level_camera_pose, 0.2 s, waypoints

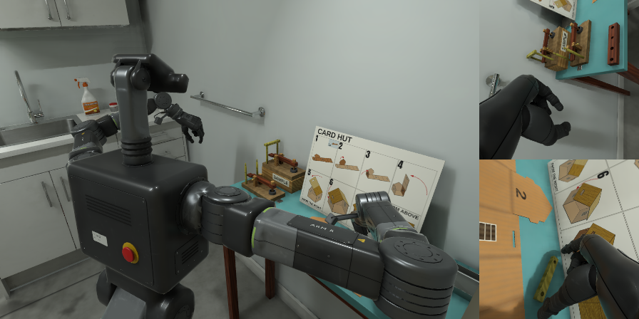R 344 593 694, 26 97 -1, 4 0 100, 69, tips 15 -10 123, 15 104 124, 6 44 74, -10 40 66, -21 39 60. L -212 430 1191, 9 94 33, -97 0 24, 11, tips 15 -29 124, 15 -65 125, 7 -44 74, -10 -40 66, -21 -39 59. Base. Camera 623, -2 41 91, 100 5 0
R586648423526597499504500600069t500500500i500500500m500500500r500500500l500500500 L447607548509594533403500524011t500500500i500500500m500500500r500500500l500500500 B500500500

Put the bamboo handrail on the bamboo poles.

R586652424526597499505500600069t500499500 L447607548508594533403500523010t500499500r500500499
